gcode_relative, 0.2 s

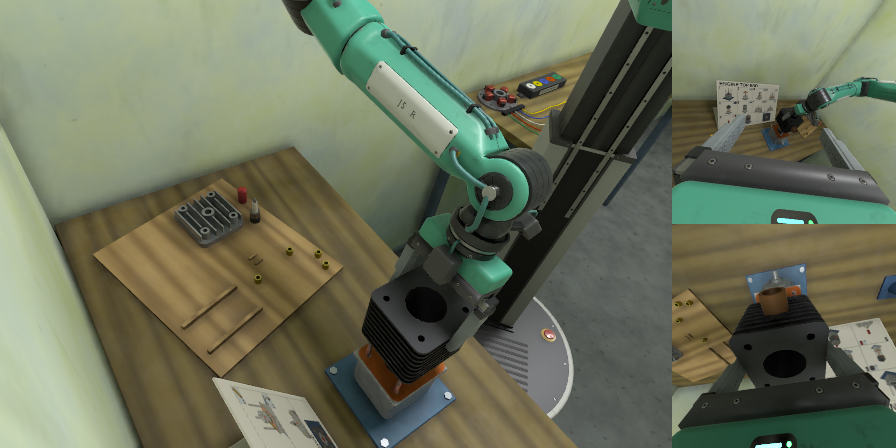R 509 -291 238, 21 -17 -96, 62 79 0, 104. L 557 100 520, 18 -92 -34, -91 -29 29, 110. Camera 889 -359 754, -68 -12 -72, -29 95 11

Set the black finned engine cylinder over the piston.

T1 G91 G1 X-0.1 Y0.5 Z-17.2 A0.0 B0.0 C0.0 S96.0
